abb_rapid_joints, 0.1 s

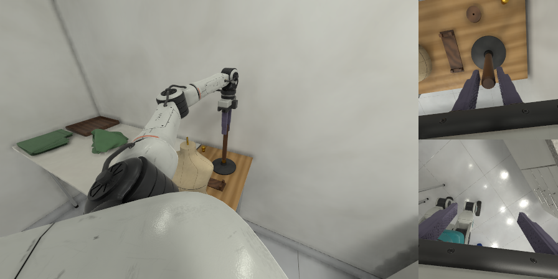R joints -15 130 44 111 134 -95 44, 344 -275 375, 0 0 -100, 0 -100 0, 128. L joints 118 74 -107 52 -90 102 -70, 404 668 244, 0 0 -100, 72 69 0, 36. Torso joints 373. Base. Head 70 30. Camera 101 85 567, 29 81 -50, 94 -34 0
T_ROB_R: MoveAbsJ [-15.4,129.6,44.1,111.0,133.8,-94.8,43.9], vmax, fine, tool0;
T_ROB_R: g_MoveTo 128.0;
T_ROB_L: MoveAbsJ [117.5,74.5,-106.7,52.2,-90.3,102.4,-69.6], vmax, fine, tool0;
T_ROB_L: g_MoveTo 36.0;
Set_torso [372.8];
Set_base [0.0,0.0,0.0];
Set_head [70.1,30.2];

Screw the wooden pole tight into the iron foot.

T_ROB_R: MoveAbsJ [-15.4,129.7,44.1,110.9,133.9,-94.9,43.9], vmax, fine, tool0;
T_ROB_L: MoveAbsJ [121.2,74.2,-112.1,52.3,-88.2,101.4,-42.2], vmax, fine, tool0;
Set_head [70.0,30.1];
